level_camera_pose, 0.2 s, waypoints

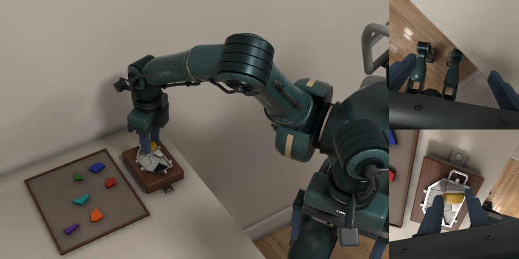R -101 921 940, 0 100 0, 43 0 90, 33. L 217 708 500, 0 100 0, -89 0 45, 110. Base. Camera 984, 0 68 73, 100 0 0
R475730485500600500543500590033 L554677375500600500411500545110 B500500500

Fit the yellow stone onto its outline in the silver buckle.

R475731485500600500547500588029
